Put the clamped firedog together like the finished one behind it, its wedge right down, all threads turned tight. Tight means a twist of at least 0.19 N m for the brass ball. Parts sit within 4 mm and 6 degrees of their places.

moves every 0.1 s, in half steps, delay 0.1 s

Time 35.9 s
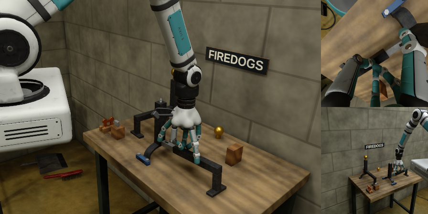C523 R524624460501600499578500563000t500492641i589471645m502502637r495512643l411471645e482473431

hold
Rt500492506i524492484m507511510r496502504l476492484
Rt500495506m506509510r497501504
Rt500497505r498499503
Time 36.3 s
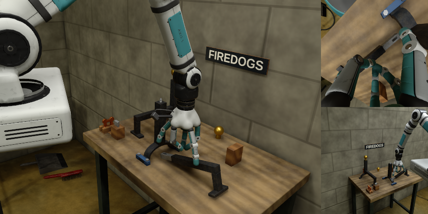C523 R524625460500600499578500563001t500491642i595469642m503502638r494511644l406469643e482474431

Rt500503501m500501503r501497501
Rt500506500m498497501r503496500
Rt500506500m497496500r503496500
Rt500505500m496495500r504495500
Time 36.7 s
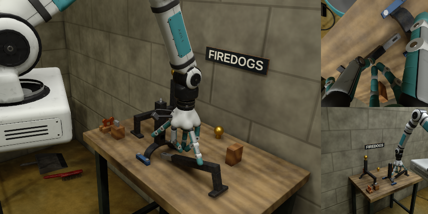C523 R524625460500600499578500563007t500490647i613463629m507509647r493510647l387464629e482474431

R501498496498500499500t500497499m498499500r501500499
R502494489493498496500t500492500m502504499r498503499
R504492486489498491500t500489500m505510500r496507499
R508490484487498487500t500489500m507512500r495509499
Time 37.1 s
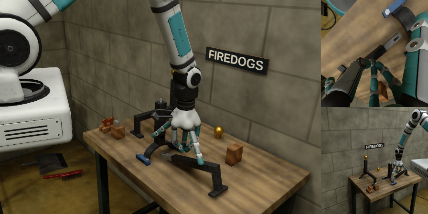C523 R524625459501600497577501563005t500490646i613463629m507507648r493509647l387463629e482474431

R511490483487498487500t500489500m507510500r494510500
R509490482486500488500t500489500m506509499r493510500
R508492481486500488500t500489500m506509499r493510500
R512492479486498488500t500492500r495507500
